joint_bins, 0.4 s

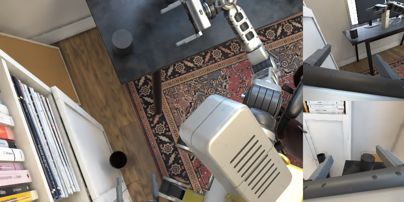R joints -13 38 45 101 -60 79 -79, 383 -401 961, 67 74 -7, 73 -63 26, 110. L joints -31 21 10 137 98 -56 88, 303 114 892, 47 -88 -7, -82 -40 -41, 110. Torso joints 340. Camera 281 57 1958, 7 -19 -98, -93 -37 1

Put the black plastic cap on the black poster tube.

123 130 123 138 113 111 145 255 128 128 128 128 128 128 128 255 128
